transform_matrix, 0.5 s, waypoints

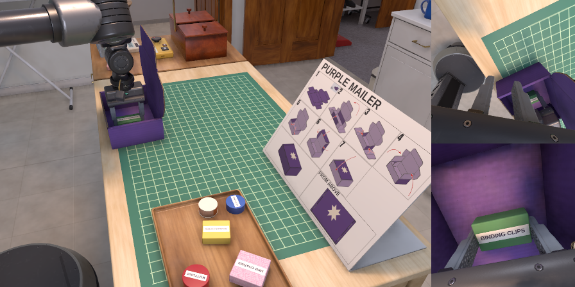R 512 -31 19, 0 0 -100, -98 18 0, 73. L 535 194 162, 0 -22 -97, 65 -74 17, 29. Base. Camera 259 -1010 624, 41 70 -58, 86 -50 0
right matrix: -0.177 -0.984 -0.004 0.512 -0.984 0.177 -0.001 -0.031 0.002 0.004 -1.000 0.019; gripper: 0.073
left matrix: 0.759 0.652 -0.004 0.535 0.635 -0.740 -0.222 0.194 -0.148 0.166 -0.975 0.162; gripper: 0.029
base: 0.000 0.000 0.000

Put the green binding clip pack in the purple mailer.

right matrix: -0.177 -0.984 -0.003 0.512 -0.984 0.177 0.001 -0.032 -0.001 0.003 -1.000 0.021; gripper: 0.087
